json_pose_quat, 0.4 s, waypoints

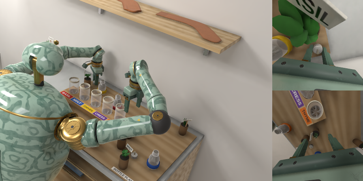R 462 -251 181, 0 0 -100, 98 -17 0, 69. L 692 202 24, 0 0 -100, 50 87 0, 30. Base. Camera -441 -801 929, 73 44 -52, 59 -80 15
{"right": {"position": [0.462, -0.251, 0.181], "rotation": [0.000, -0.766, -0.642, 0.000], "gripper": 0.069}, "left": {"position": [0.692, 0.202, 0.024], "rotation": [0.001, 0.258, 0.966, -0.002], "gripper": 0.030}, "base": [0.000, 0.000, 0.000]}

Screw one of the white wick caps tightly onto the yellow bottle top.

{"left": {"position": [0.687, 0.189, 0.098], "rotation": [0.001, 0.258, 0.966, -0.001], "gripper": 0.025}}
